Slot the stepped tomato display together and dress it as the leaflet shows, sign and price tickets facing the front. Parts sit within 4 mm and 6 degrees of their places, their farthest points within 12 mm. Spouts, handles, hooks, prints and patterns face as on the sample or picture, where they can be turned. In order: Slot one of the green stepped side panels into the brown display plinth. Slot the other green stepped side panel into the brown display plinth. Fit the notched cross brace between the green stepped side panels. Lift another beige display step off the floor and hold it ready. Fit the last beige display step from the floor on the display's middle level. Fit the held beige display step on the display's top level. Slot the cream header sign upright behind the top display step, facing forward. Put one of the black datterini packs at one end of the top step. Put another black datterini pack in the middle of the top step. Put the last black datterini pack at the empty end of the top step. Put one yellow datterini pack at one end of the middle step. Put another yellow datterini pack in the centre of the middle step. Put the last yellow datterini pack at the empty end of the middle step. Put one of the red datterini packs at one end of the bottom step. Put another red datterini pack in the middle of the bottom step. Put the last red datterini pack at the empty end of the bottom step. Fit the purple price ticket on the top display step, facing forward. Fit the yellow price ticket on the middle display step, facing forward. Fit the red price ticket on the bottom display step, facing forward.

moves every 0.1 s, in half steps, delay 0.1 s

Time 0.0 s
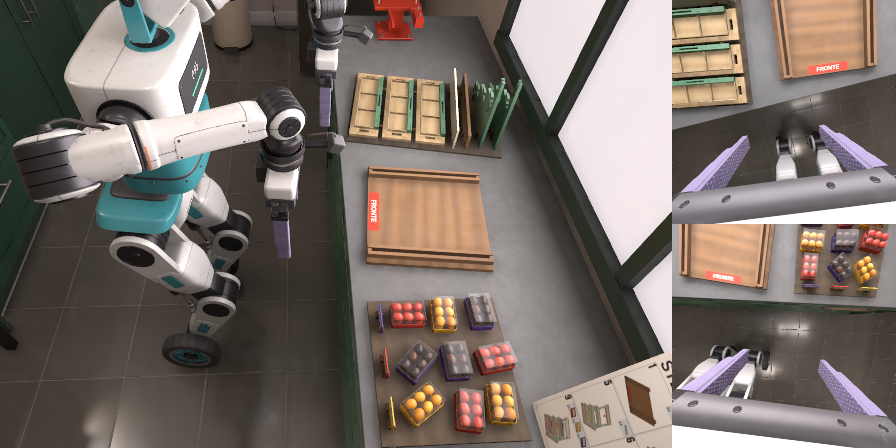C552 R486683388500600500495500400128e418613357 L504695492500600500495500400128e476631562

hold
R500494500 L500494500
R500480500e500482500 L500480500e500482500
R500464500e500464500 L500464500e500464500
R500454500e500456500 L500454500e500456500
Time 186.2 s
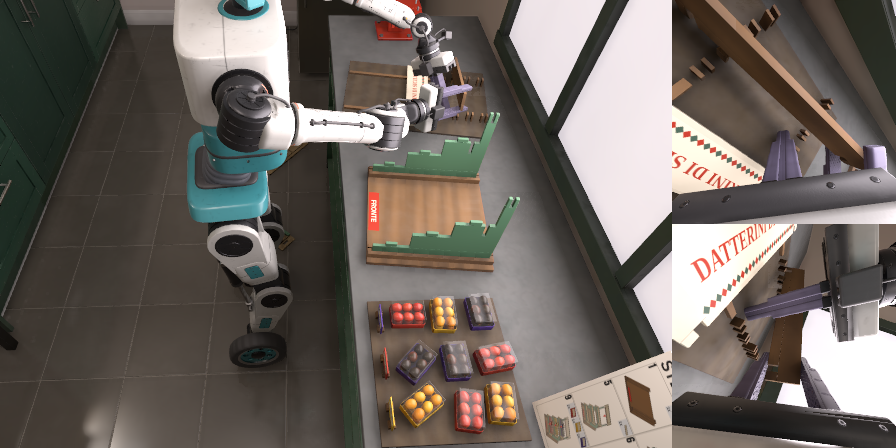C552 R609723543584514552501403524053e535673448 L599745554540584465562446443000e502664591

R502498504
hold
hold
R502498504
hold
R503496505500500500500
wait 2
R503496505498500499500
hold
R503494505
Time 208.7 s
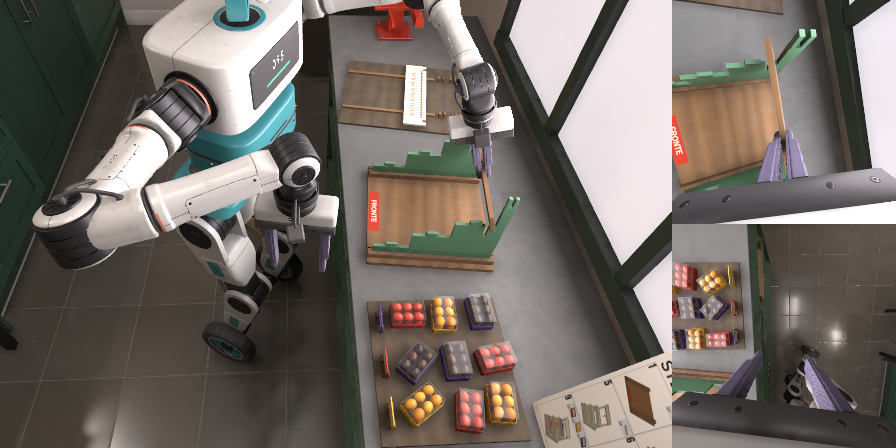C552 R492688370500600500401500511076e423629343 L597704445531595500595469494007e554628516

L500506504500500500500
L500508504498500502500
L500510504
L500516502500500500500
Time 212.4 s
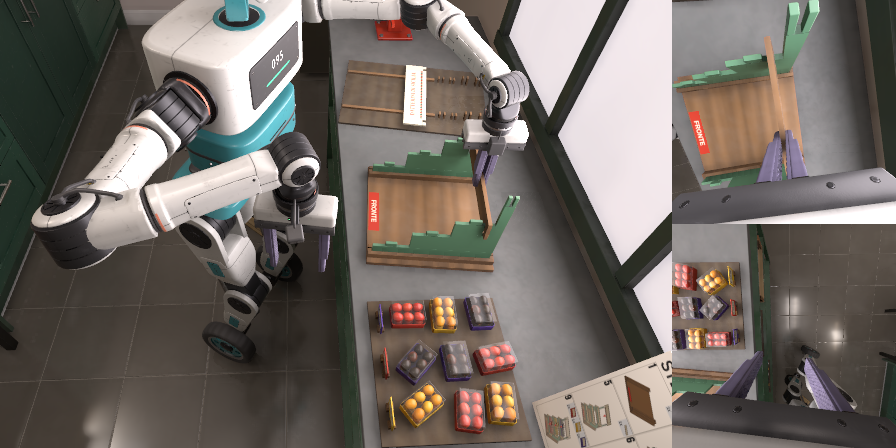C552 R492688370500600500401500511076e423629343 L597713446505600499600495495007e555638510

L498522498500500502500
hold
L500520500
hold
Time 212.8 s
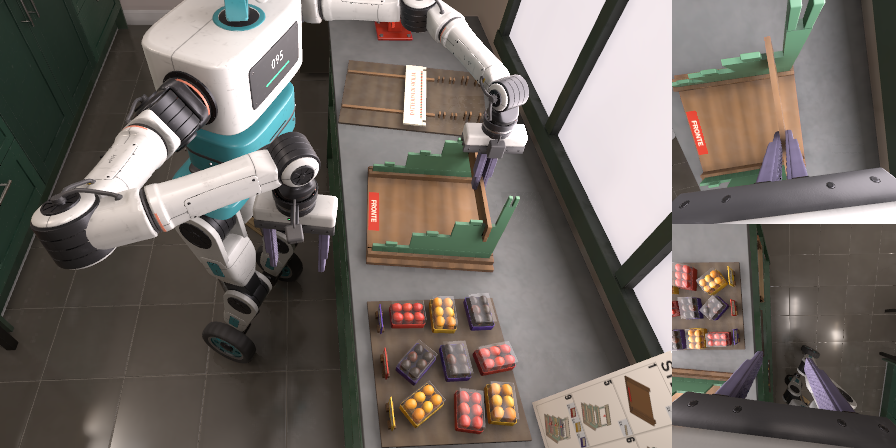C552 R492688370500600500401500511076e423629343 L597715445504600498600496495007e555639510

hold
L500522502
L500528502504500502500
L500536502504500504500
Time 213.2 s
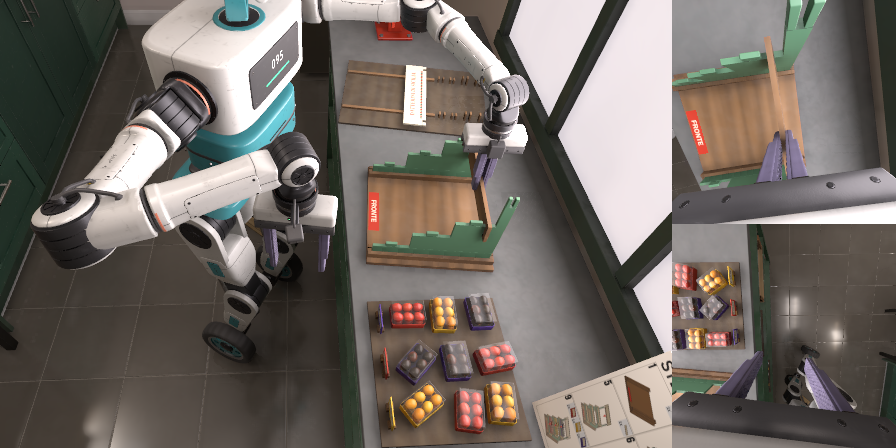C552 R492688370500600500401500511076e423629343 L597715445503600497600496495007e555639510

L500538502502500504500
L498524500500500504500
L500528502
hold
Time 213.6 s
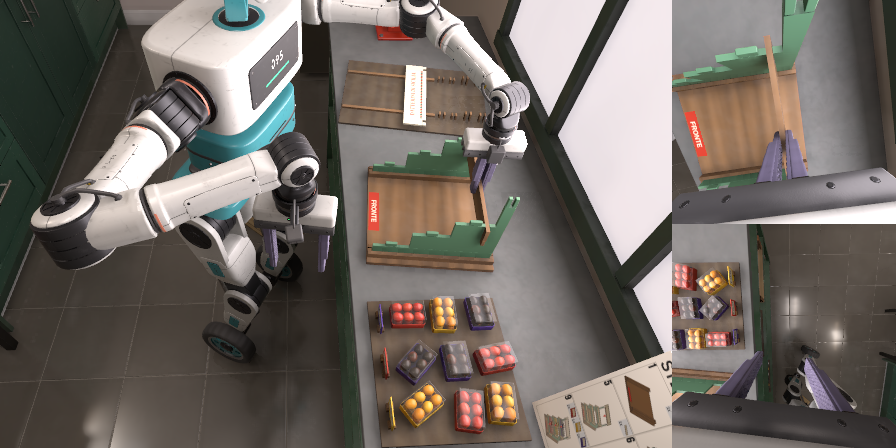C552 R492688370500600500401500511076e423629343 L597718445501600499600499495007e555641508

hold
L500528502500500502500
hold
L500526502
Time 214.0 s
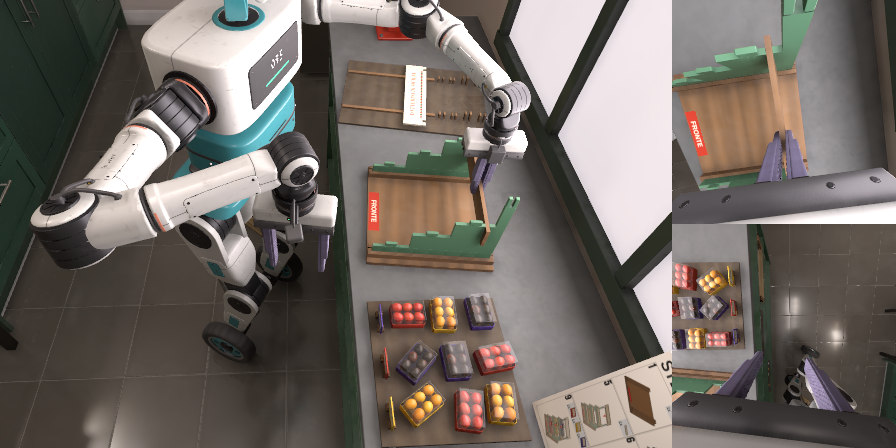C552 R492688370500600500401500511076e423629343 L597719445501600498600499495007e555642509

L500520502
L500514502
L500508502
L500502500
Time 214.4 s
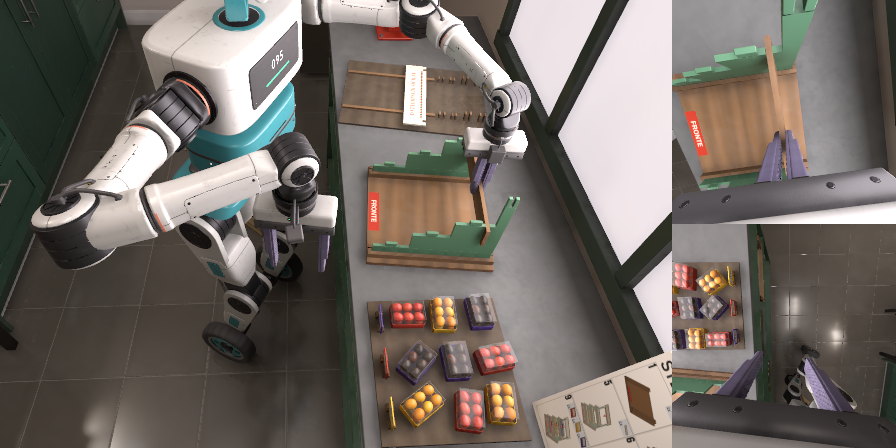C552 R492688370500600500401500511076e423629343 L597719445500600498600499495007e555641509

L500500500
L500500500502500500518
hold
hold
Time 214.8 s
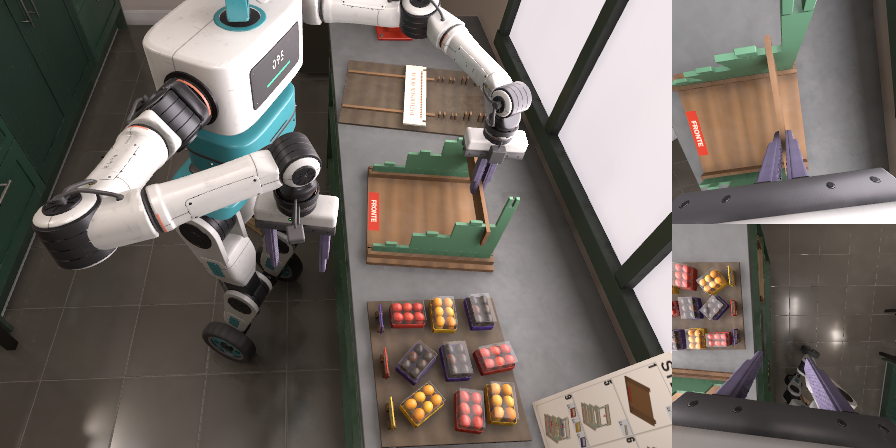C552 R492688370500600500401500511076e423629343 L597719445500600498600500495007e555641509

hold
hold
hold
hold
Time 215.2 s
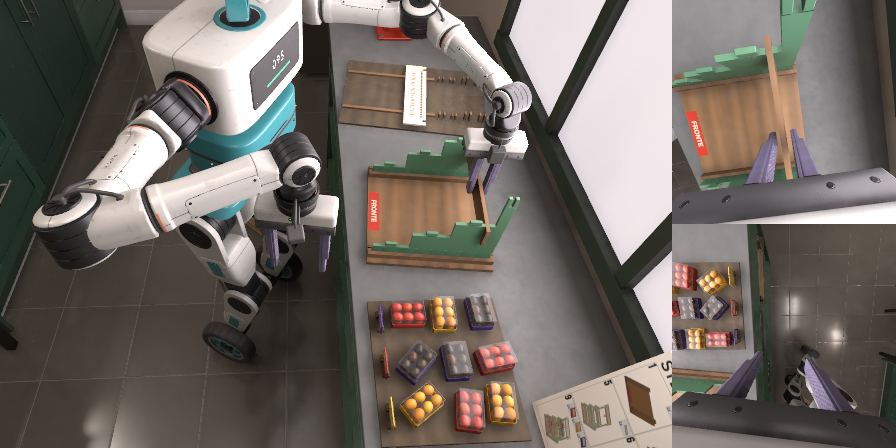C552 R492688370500600500401500511076e423629343 L597719445500600498600500495025e555641508

hold
L500486500
L500470502
L497450508
L494438517
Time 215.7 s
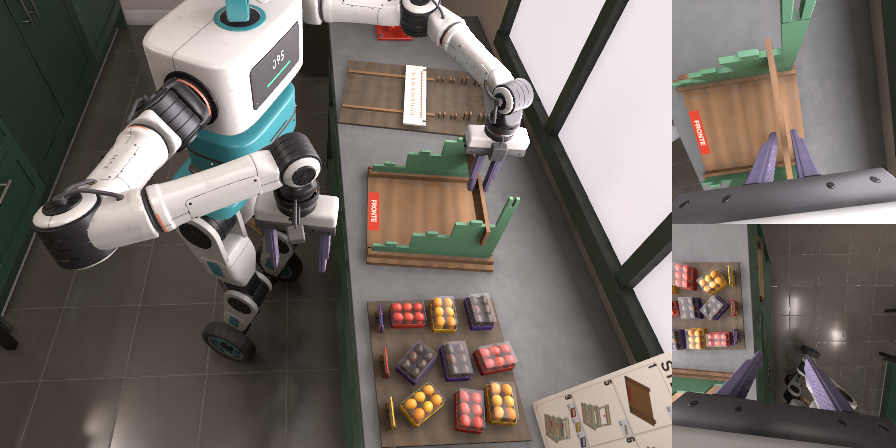C552 R492688370500600500401500511076e423629343 L597714446500600499600500495025e555638510

L488438541
L479446562
L471464583
L465482597500498502500e496476610
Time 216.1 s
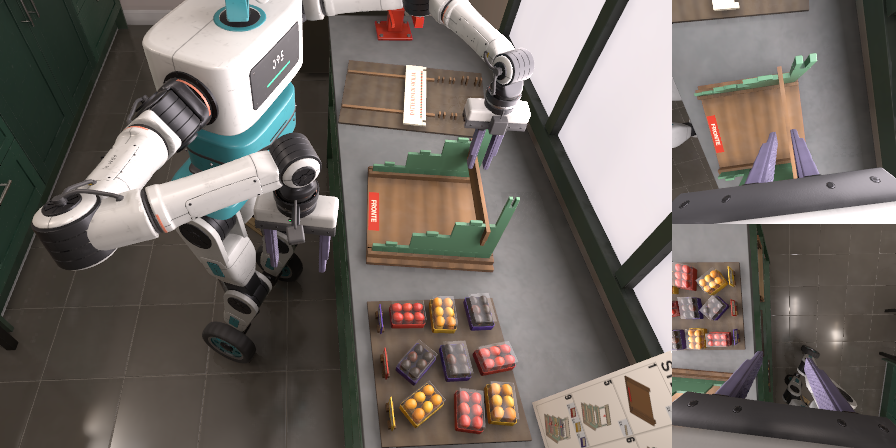C552 R492688370500600500401499511076e423629343 L593701456501600498600499495025e556630526

L465492603500492502500
L465498603500484502500
L465512603502470502500
L465524601502456502500
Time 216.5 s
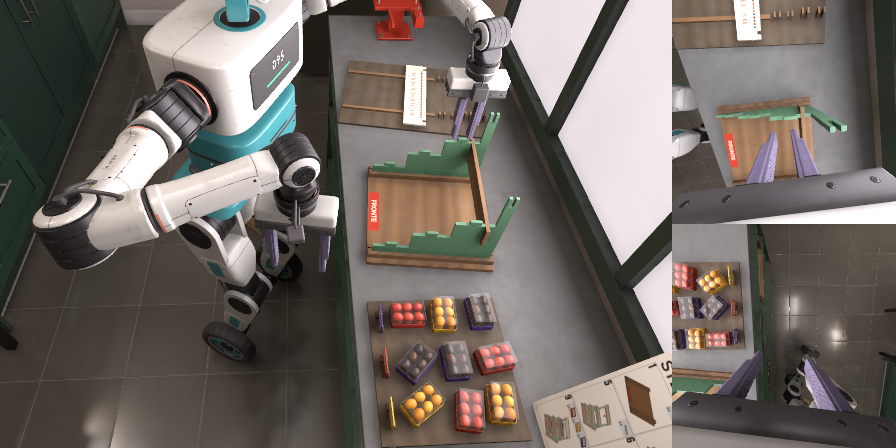C552 R492688370500600500401500511076e423629343 L585700479501600498600499504025e552629551

L465536599502446502500
L468544595502442502500
L468550593502442502500
L468552593502442502500e454524575
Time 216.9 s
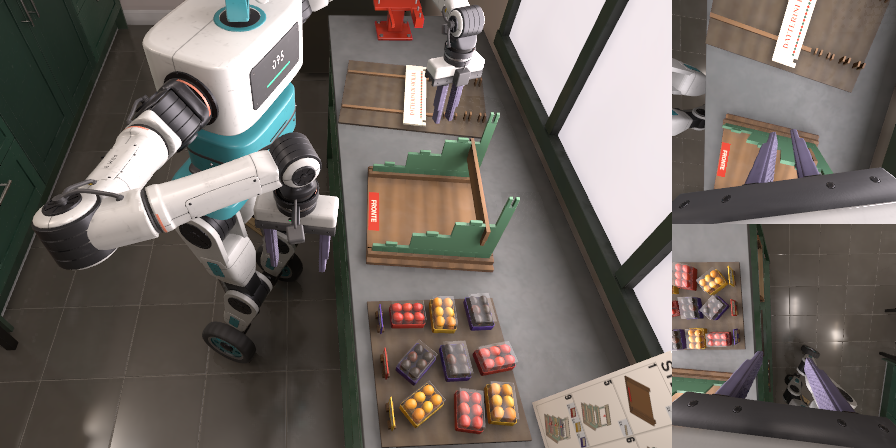C552 R492688370500600500401500511076e423629343 L578708500501600498590500544025e544634571

L468552593502442502500
L468550591502442502500
L468550591502442502500
L468550591502442500500
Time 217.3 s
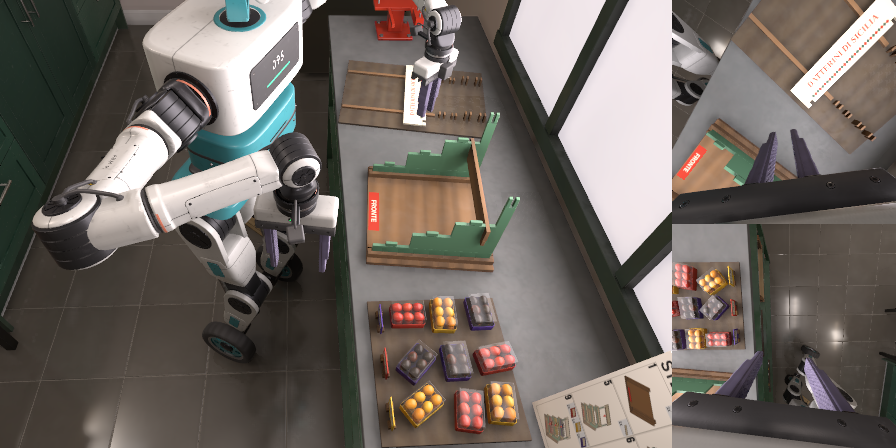C552 R492688370500600500401500511076e423629343 L571719521500600499562500579025e531641587

L468552591502442500500
L468550591500446500500
L471546583500456500500
L476540572502468502500
